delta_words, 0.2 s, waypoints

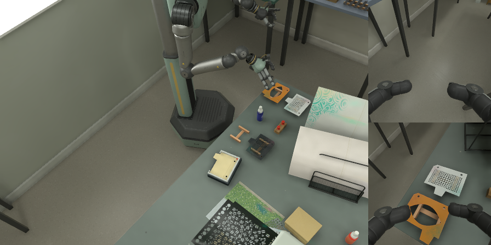R 316 1301 1258, 75 64 -16, -24 4 -97, 46, tips 0 -33 129, 23 103 129, 0 31 130, -23 103 129. L 414 1329 1754, 78 57 -26, -32 1 -95, 43, tips 0 31 129, 23 -102 129, 0 -30 131, -23 -102 129. Base. Camera 2293, -12 80 59, 99 15 0

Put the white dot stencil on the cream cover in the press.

R right 14 down 23 near 7 tipaway 4 cw 4 tipleft 7 open 1t500500500i500500500m500500500r500500500 L right 1 down 1t500500500i500500500m500500500r500500500 B500500500
